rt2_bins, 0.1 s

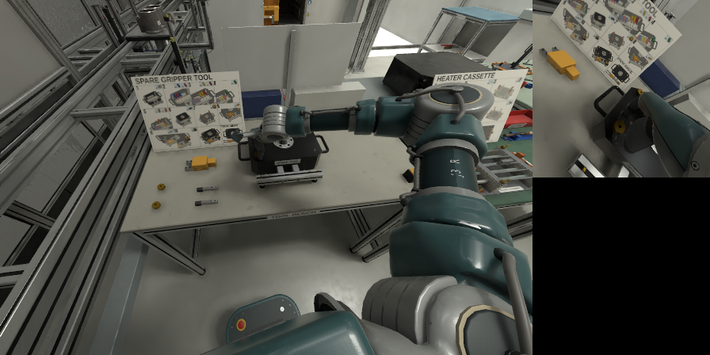R 590 -133 954, 0 2 -100, 100 9 1, 9, tips 13 29 124, 16 63 125, 6 43 68, -10 40 61, -21 39 55. Base. Head -17 52. Camera 125 -25 1421, 59 -18 -79, -29 -96 0

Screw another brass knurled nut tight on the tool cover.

0 128 128 128 128 128 125 255 128 128 128 128 128 128 128 128 128 128 128 128 128 128 128 128 128 128 128 128
